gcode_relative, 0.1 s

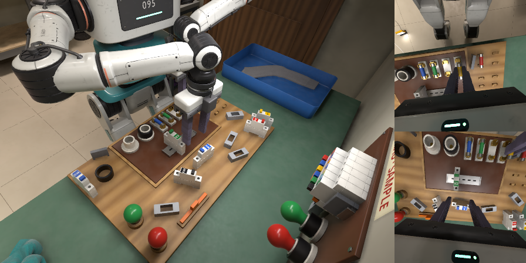R 481 -110 126, -1 0 -100, -4 100 0, 57. L 301 19 76, 0 1 -100, -10 99 1, 12. Base. Camera 765 -440 613, -43 52 -74, 71 70 8

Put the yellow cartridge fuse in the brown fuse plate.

T1 G91 G1 X6.7 Y3.0 Z-4.0 A0.0 B0.2 C-0.4 S56.5
T2 G91 G1 X-0.4 Y-1.5 Z-1.7 A0.0 B0.0 C0.0 S0.3
